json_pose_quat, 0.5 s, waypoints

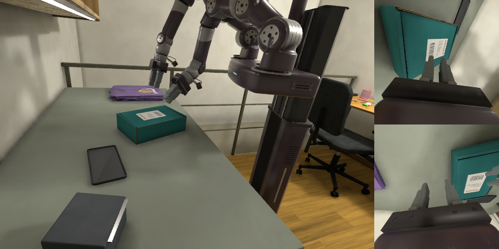R 509 -142 169, 19 17 -97, -67 74 0, 40. L 424 -10 140, 58 50 -64, 48 42 77, 17. Base. Camera 347 888 413, -3 -92 -40, -100 -1 9
{"right": {"position": [0.509, -0.142, 0.169], "rotation": [0.118, -0.356, 0.926, 0.047], "gripper": 0.040}, "left": {"position": [0.424, -0.010, 0.140], "rotation": [0.174, 0.374, 0.826, 0.385], "gripper": 0.017}, "base": [0.000, 0.000, 0.000]}

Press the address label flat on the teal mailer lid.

{"left": {"position": [0.456, 0.021, 0.130], "rotation": [0.159, 0.380, 0.840, 0.354], "gripper": 0.007}}
